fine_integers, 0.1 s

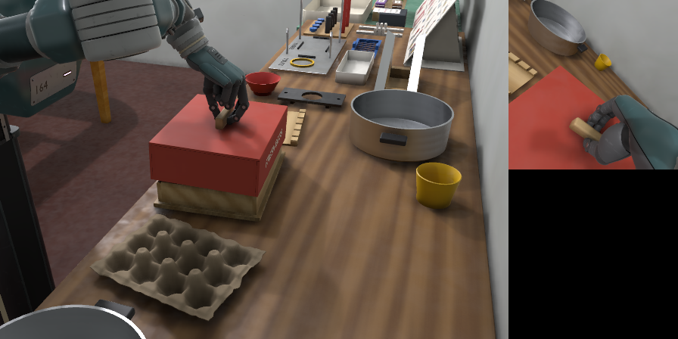R 405 129 147, -3 -7 -100, 100 9 -3, 11, tips 15 35 124, 24 60 125, 6 60 125, -10 43 56, -22 42 51. Base. Camera 751 -740 566, -27 82 -50, 95 31 0
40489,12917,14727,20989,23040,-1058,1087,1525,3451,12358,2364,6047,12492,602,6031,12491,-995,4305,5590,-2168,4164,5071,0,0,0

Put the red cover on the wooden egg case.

40269,12769,13697,20999,23041,-454,0,1703,5330,11623,2174,5060,12148,534,5086,12033,-1008,4332,5576,-2127,4165,5066,3,-9,2
